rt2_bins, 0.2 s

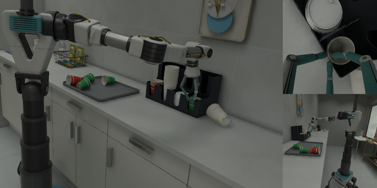R 222 -818 1000, 17 -13 -98, -25 -97 9, 15, tips 0 -14 200, 12 7 199, -12 7 199. Base. Camera -1255 -539 1486, 95 0 -31, 3 -100 8

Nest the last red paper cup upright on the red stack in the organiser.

0 128 128 134 128 128 128 233 128 128 128 128 128 128 128 128 128 128 128 128
